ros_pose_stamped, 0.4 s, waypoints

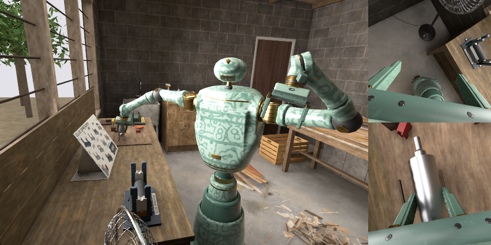R 112 -860 83, -9 -38 -92, -74 64 -19, 49. L 378 327 443, 40 -13 -91, 5 -99 16, 110. Base. Camera 1148 434 616, -80 -53 -27, -56 83 4
right_pose: {position: {x: 0.1124, y: -0.8596, z: 0.0826}, orientation: {x: 0.393, y: -0.897, z: 0.159, w: 0.122}}
right_gripper: {position: 0.0494}
left_pose: {position: {x: 0.3779, y: 0.3273, z: 0.4429}, orientation: {x: 0.976, y: 0.039, z: 0.203, w: 0.074}}
left_gripper: {position: 0.1100}
base: {forward: 0.0000, left: 0.0000, turn_left: 0.000}

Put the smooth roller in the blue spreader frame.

right_pose: {position: {x: 0.1511, y: -0.8074, z: 0.1470}, orientation: {x: 0.498, y: -0.843, z: 0.167, w: 0.115}}
right_gripper: {position: 0.0393}
left_pose: {position: {x: 0.3778, y: 0.3289, z: 0.4424}, orientation: {x: 0.975, y: 0.039, z: 0.203, w: 0.075}}
base: {forward: -0.0001, left: -0.0001, turn_left: 0.000}
